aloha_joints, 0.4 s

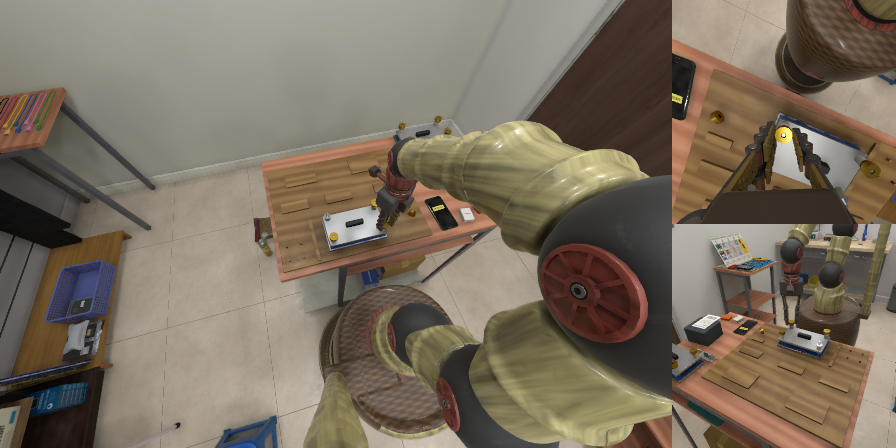R joints 8 -21 30 124 0 46 143, 354 -46 101, 0 0 -100, -49 87 0, 25. Torso joints 100. Camera 36 178 753, 46 -10 -88, -21 -98 0
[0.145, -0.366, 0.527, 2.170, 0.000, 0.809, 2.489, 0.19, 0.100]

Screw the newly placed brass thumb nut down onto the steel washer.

[0.144, -0.366, 0.525, 2.170, -0.002, 0.811, 2.905, 0.30, 0.100]
